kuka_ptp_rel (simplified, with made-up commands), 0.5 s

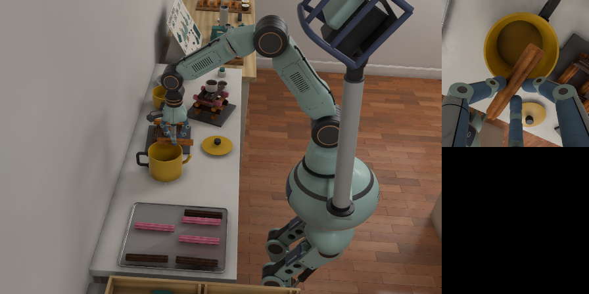R joints -4 24 95 0 54 83, 503 40 1003, -1 1 -100, 19 -98 -2, 23, tips 0 -23 147, 15 10 145, -15 10 146. Torso joints 284. Base. Camera 134 1317 2036, 12 -77 -63, -98 -19 5

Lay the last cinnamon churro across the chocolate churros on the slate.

PTP_REL {A1 10.87, A2 9.34, A3 -13.02, A4 1.64, A5 3.79, A6 -12.67}
GRIP(8.8)
